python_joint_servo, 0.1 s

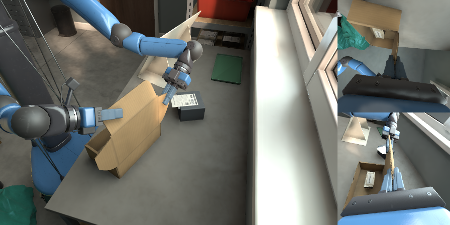R joints 3 33 89 61 -93 92, 652 -53 272, 26 86 -44, 88 -1 48, 6. L joints 12 48 49 57 -105 -91, 675 154 181, -3 -83 -56, 100 -2 -2, 6. Torso joints 617. Base. Camera 1038 -349 738, -40 59 -71, 83 56 0
right.servo_j([0.056, 0.567, 1.560, 1.065, -1.627, 1.600])
right.gripper.move(0.006)
left.servo_j([0.203, 0.837, 0.853, 0.989, -1.832, -1.583])
left.gripper.move(0.006)
torso.move(0.617)
base.move(0.000, 0.000, 0.000)

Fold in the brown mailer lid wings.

right.servo_j([0.057, 0.497, 1.633, 1.066, -1.548, 1.461])
right.gripper.move(0.000)
left.servo_j([0.203, 0.841, 0.847, 0.989, -1.835, -1.578])
left.gripper.move(0.000)
